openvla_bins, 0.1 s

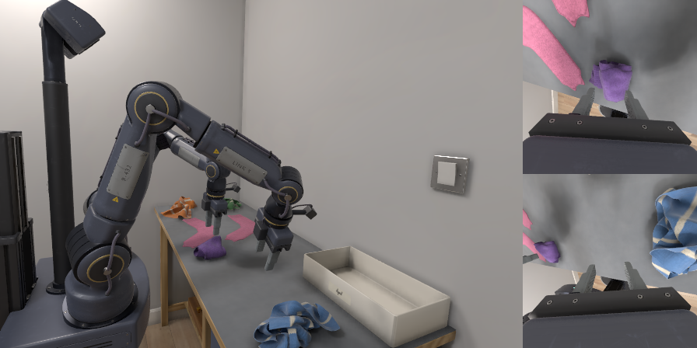R 8 212 772, -22 84 50, 39 54 -74, 53. L -181 196 1102, -14 95 28, 55 31 -77, 55. Base. Camera 1231, 4 -99 -14

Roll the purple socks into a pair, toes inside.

127 127 130 128 128 128 123 128 127 130 127 129 128 128 128 128 128
